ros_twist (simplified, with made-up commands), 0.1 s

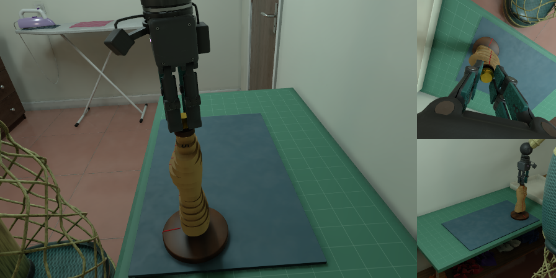R 636 -245 299, 2 3 -100, -15 99 2, 24. Camera 653 -638 498, 5 84 -54, 99 -9 -5

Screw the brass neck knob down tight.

twist: {linear: {x: -0.007, y: 0.006, z: 0.000}, angular: {x: 0.02, y: 0.04, z: -1.33}}
gripper: {position: 0.000}
